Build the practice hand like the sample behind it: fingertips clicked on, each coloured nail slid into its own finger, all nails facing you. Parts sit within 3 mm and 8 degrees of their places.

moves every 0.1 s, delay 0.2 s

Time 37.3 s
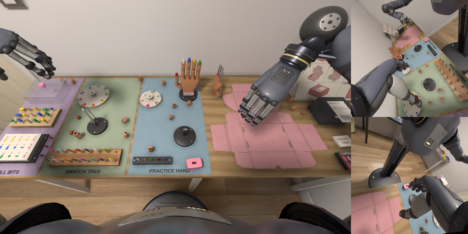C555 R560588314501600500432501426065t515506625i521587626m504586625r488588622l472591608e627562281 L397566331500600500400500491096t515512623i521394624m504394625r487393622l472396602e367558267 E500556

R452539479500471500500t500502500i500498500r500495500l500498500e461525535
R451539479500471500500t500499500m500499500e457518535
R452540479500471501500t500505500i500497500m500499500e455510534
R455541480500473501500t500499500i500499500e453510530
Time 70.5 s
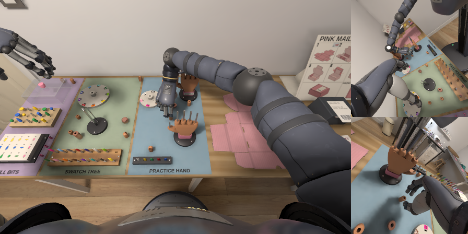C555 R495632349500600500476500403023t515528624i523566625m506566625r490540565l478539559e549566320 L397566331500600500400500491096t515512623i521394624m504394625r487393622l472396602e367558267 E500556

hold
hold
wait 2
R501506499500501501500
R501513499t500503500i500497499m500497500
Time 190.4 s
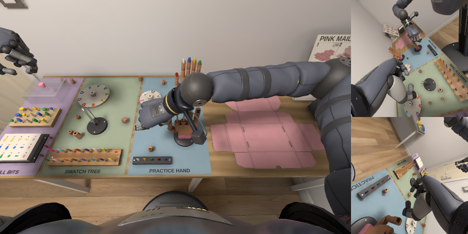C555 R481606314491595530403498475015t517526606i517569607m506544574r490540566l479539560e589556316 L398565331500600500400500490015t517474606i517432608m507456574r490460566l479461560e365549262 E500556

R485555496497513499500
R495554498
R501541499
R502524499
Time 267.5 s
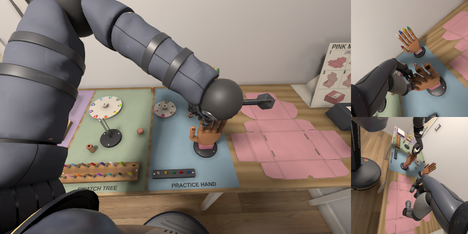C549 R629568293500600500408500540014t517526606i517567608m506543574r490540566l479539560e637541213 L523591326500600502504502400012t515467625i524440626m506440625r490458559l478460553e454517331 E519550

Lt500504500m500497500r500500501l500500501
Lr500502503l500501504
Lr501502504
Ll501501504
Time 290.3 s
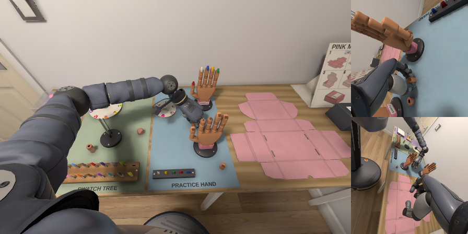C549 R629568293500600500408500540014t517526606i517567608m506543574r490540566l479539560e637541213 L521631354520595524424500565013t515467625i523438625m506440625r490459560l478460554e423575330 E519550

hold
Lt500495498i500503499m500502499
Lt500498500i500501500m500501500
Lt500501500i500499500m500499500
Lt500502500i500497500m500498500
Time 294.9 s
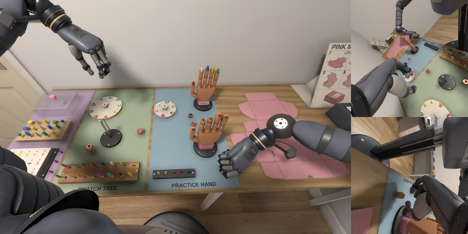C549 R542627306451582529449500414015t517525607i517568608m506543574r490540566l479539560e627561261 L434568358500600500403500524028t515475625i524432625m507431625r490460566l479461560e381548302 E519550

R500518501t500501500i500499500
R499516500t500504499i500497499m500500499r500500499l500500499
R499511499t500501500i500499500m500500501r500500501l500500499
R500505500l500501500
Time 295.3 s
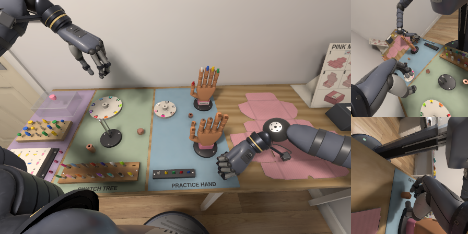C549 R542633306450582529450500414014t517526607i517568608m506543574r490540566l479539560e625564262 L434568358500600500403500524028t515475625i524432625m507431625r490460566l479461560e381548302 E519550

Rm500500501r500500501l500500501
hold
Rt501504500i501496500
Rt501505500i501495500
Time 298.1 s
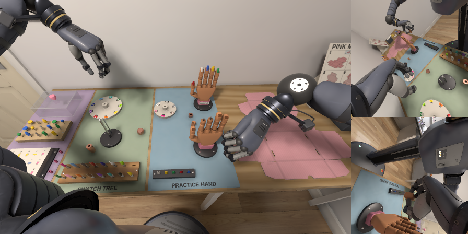C549 R536595306448582523460500408006t518532606i518561608m507544568r490541561l479540555e625546265 L434568358500600500403500524028t515475625i524432625m507431625r490460566l479461560e381548302 E519550

R479485515500485501500
R476482528500481500500t500501500i501497499e460493542
R478481540500481500500e451495544
R483484544500483500500e449504540
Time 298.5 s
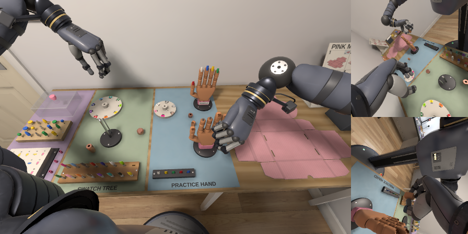C549 R526588312443582509483500401005t518532606i518561608m507544568r490541561l479540555e611544280 L434568358500600500403500524028t515475625i524432625m507431625r490460566l479461560e380548302 E519550

R489489534500487500500
R494495521501492500500
R498502509
R500505503501499500500
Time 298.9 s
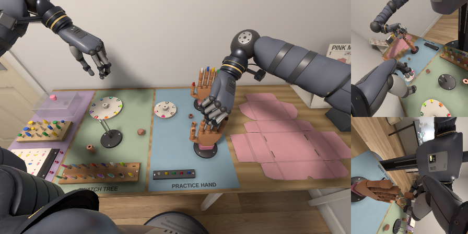C549 R521584325442582497504499400006t518532607i519561608m507544568r490541561l479540555e594546292 L435569358500600500403500524028t515475625i524432625m507431625r490460566l479461560e381548301 E519550

R500506501
hold
R500501500
hold
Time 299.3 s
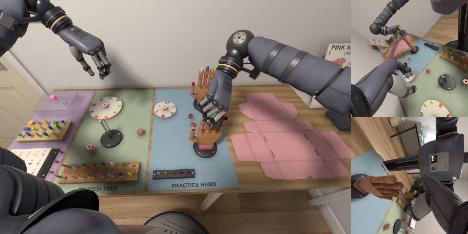C549 R520586327442582497505500400006t518532607i519561608m507544568r490541561l479540555e593547293 L434569358500600500403500524028t515475625i524432625m507431625r490460566l479461560e380548302 E519550

hold
hold
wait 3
R500501499501504500500
R500503499503508500500
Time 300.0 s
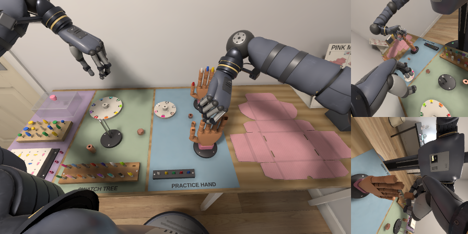C549 R520586327442582498505500400006t518532607i519561608m507544568r490541561l479540555e593547293 L434569358500600500403500524028t515475625i524432625m507431625r490460566l479461560e380548302 E519550

R500504499504510500500
R500504499504510500500e514497491
R500505499502507500500
R500504500501503500500
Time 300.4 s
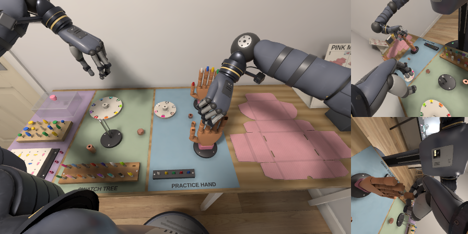C549 R520587327443582508493505400006t518532607i519561608m507544568r490541561l479540555e597547291 L434568358500600500403500524028t515475625i524432625m507431625r490460566l479461560e380548302 E519550

R498504501500501499500
R497504500500500498500
R497504499500500498500
R498503499500500498500
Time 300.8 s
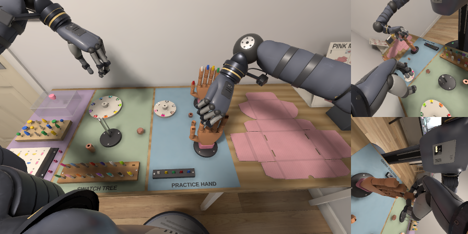C549 R520588327444582512488506401006t517532606i519561608m507544568r490541561l479540555e599545290 L434567358500600500403500524028t515475625i524432625m507431625r490460566l479461560e381548302 E519550

R499502500
hold
hold
Rt501502499
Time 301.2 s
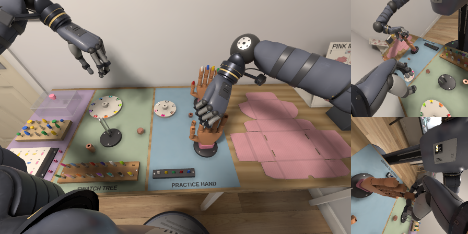C549 R519588327446583512488506401005t517532606i519561608m507544568r490541561l479540555e598545290 L434567358500600500403500524028t515475625i524432625m507431625r490460566l479461560e381548302 E519550

Ri500497498m500500499r500500499l500500499
hold
hold
R501501500500500501500r500501499
R501501500500500502500
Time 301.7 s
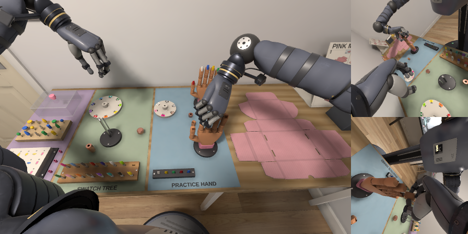C549 R519588327446583512488506401005t518532606i518561607m507544567r490541560l479540554e598545290 L434567358500600500403500524028t515475625i524432625m507431625r490460566l479461560e381548302 E519550

R502501500500500502500
R502501499500500502500
hold
R501501500
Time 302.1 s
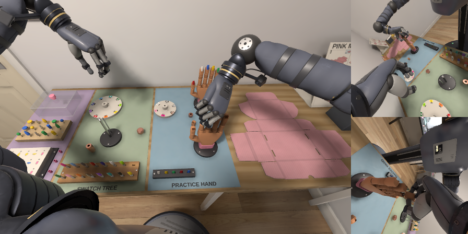C549 R519588327445582512488506401005t518532606i518561607m507544567r490542559l478540554e599546290 L434567358500600500403500524028t515475625i524432625m507431625r490460566l479461560e381548302 E519550

hold
hold
R502501500
hold
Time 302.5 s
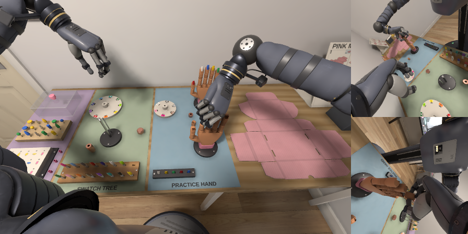C549 R520588327444582512488506401005t518532606i518561607m507544567r490542559l478540554e599546290 L434567358500600500403500524028t515475625i524432625m507431625r490460566l479461560e381548302 E519550

R502501499
hold
hold
hold
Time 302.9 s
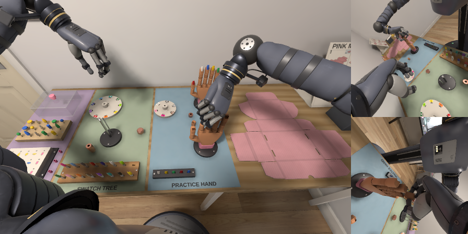C549 R520588327444582512488506401005t518532606i518561607m507544567r490542559l478540554e600546290 L434567358500600500403500524028t515475625i524432625m507431625r490460566l479461560e381548302 E519550

R501502500t501507497i501493497
R501503500t502513494i503487494
R501505500t502518490i503483490m500500498r500500499l500501499
R501507500r500501498l500501498
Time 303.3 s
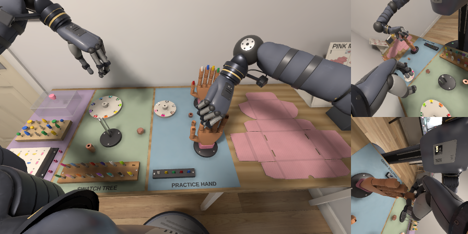C549 R520588327444582512488506401004t517532606i518560607m507544567r490542559l478540554e600546289 L434567358500600500403500524028t515475625i524432625m507431625r490460566l479461560e381548302 E519550

R502508501t504518491i501483490m500501498
R502509501m500501498r500501498l500501498 L501500501
hold
hold
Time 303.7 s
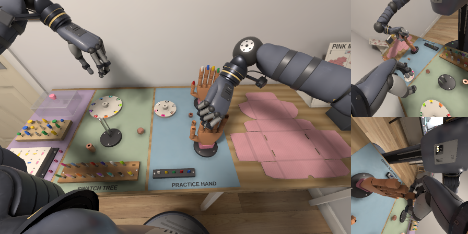C549 R520589327444582512488506401003t515534605i520560606m507545564r490543557l478541552e600547290 L435567358500600500403500524028t515475625i524432625m507431625r490460566l479461560e381548302 E519550

hold
R501508501
R501510501
R501511501
R501512501
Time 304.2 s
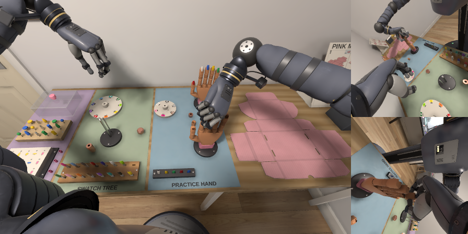C549 R520589327444582512488507401004t515534605i519560606m506546563r490543556l478542551e600547290 L435567358500600500403500524028t515475625i524432625m507431625r490460566l479461560e381548303 E519550

R501513501
R501514501
hold
hold
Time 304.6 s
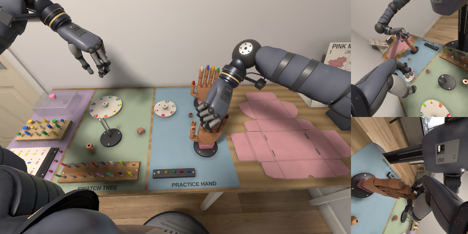C549 R520591327444582512488507401004t515534605i519560606m506546562r490543556l478542551e600548290 L435567358500600500403500524028t515475625i524432625m507431625r490460566l479461560e381548302 E519550

hold
R502508500t504516492i502485492r500500499
R502507500t503511496i502490496m500500501
R502505500t501504499i500496499
R502504501t500499500i498500499r500500501
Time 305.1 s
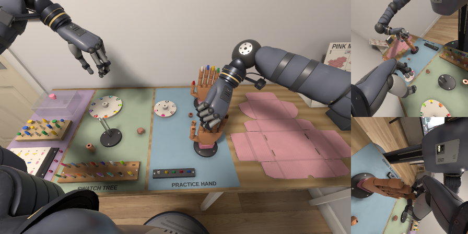C549 R520591327444582512488506401004t515534605i520560606m506546562r490543556l478542551e600548290 L435567358500600500403500524028t515475625i524432625m507431625r490460566l479461560e381548303 E519550

Rt500497500i499501499e500497500
R500502500t500496501i499502499
R500498499t500495501i499503500
R500492500t501495501i498505501m500501504r500499504l501498504
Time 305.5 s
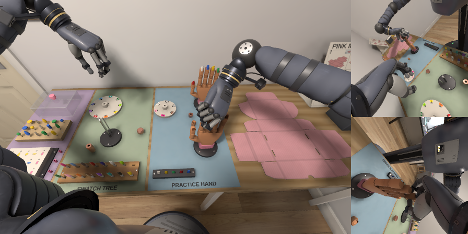C549 R520591327444582512488506401006t515532606i519561607m506546561r490543557l478542551e599547290 L435567358500600500403500524028t515475625i524432625m507431625r490460566l479461560e381548302 E519550

R501483501t502497500m500499506l500499503
R500478500m500497508l501498505
R500481499m500498507r500498504l500500503
R499487500t501500500i500501500m500500505r500498504l500500503
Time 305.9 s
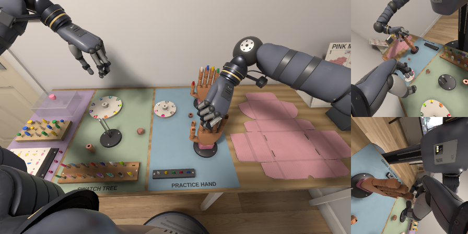C549 R520588327444582512488506401014t515526607i517566607m506546565r490542560l478540554e599546289 L434567358500600500403500524028t515475625i524432625m507431625r490460566l479461560e381548302 E519550

R500494501m500500504r500499504l500500502
hold
Rr500500502l500500501
R500500499l500500501
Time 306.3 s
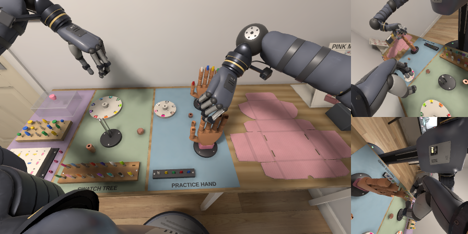C549 R520582327444582512488506401014t517526606i517567607m506544573r490540564l478540557e599544290 L435567358500600500403500524028t515475625i524432625m507431625r490460566l479461560e381548302 E519550

hold
Rl501499501
hold
R501498502
R501497506500501500500
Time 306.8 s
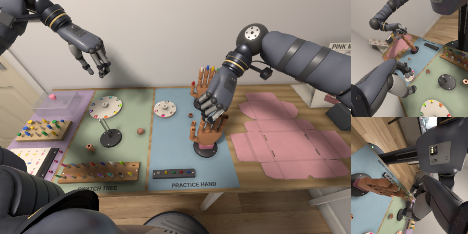C549 R520582327444582512488506401014t517526606i517568607m506543574r490540566l479539559e599544289 L435567358500600500403500524028t515475625i524432625m507431625r490460566l479461560e381548302 E519550

R502498517500505500500e494496503
R503500529499509501500t500499500i500501500e490498506
R505503542498514501500e484502510
R505507549498517500500e479505512
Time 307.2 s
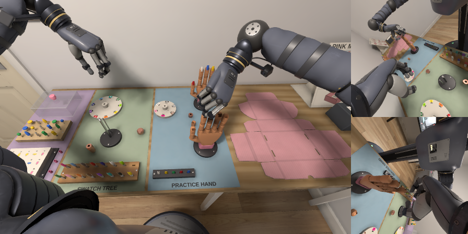C549 R521581332444582515483506402014t517526606i517568607m506543574r490540566l479539559e598543290 L434567358500600500403500524028t515475625i524432625m507431625r490460566l479461560e381548302 E519550

R502516542499518500500e485509508
R499524530499517500500e491512506
R498525517499513501500
R497521508500509501500
